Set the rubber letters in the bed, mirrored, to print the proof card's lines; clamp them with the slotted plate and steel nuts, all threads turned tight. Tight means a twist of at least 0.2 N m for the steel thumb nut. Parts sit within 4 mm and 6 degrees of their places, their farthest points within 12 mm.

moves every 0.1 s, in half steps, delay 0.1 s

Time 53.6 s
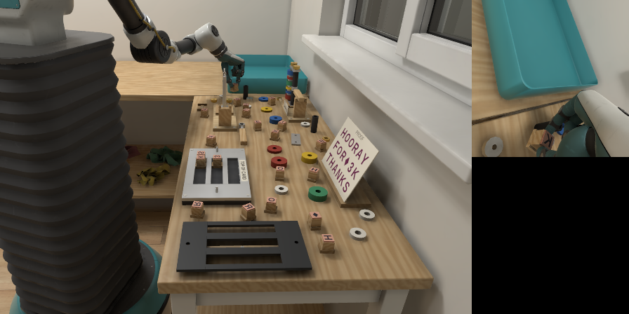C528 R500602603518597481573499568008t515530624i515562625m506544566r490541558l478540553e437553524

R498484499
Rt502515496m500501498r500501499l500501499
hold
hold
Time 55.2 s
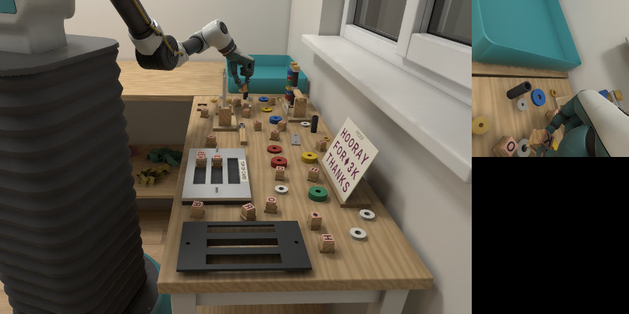C528 R508597584518597481573500568008t515530624i515562625m507545563r490543556l478542551e445553506

hold
hold
hold
hold
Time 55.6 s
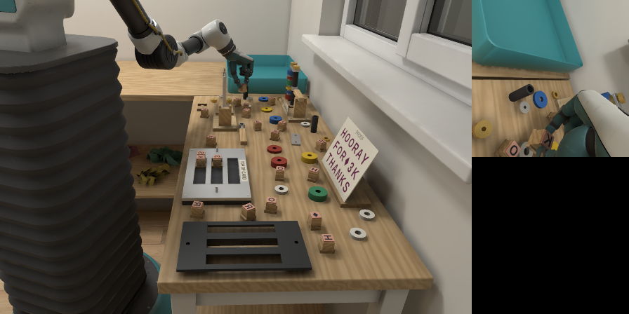C528 R508598585518597481573500568008t515530624i515562625m507545563r490543556l478542551e445553506

hold
hold
hold
R506496479500504500500
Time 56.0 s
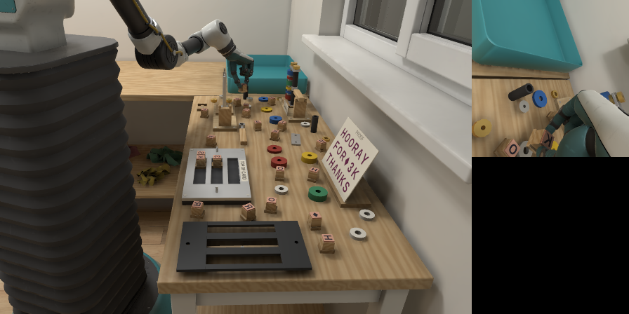C528 R508598584518597481573500568008t515530624i515562625m507545563r490543556l478542551e445553506

R515496456501510498500
R522498423503518497500
R525498399503522497500
R521498379503524497500
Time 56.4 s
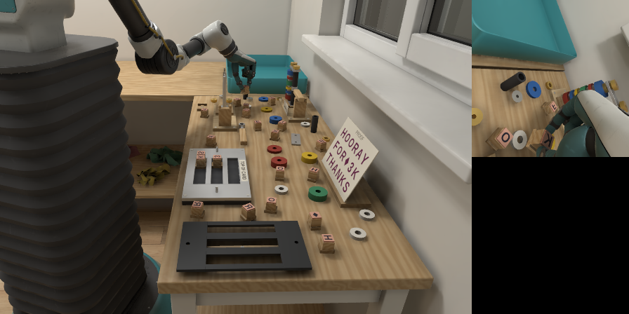C528 R511598577518597481578498563008t515530624i515562625m507545563r490543556l478542551e446557500

R513498370501526496500
R501498367501526496500
R494498371501524496500
R486498369501524496500
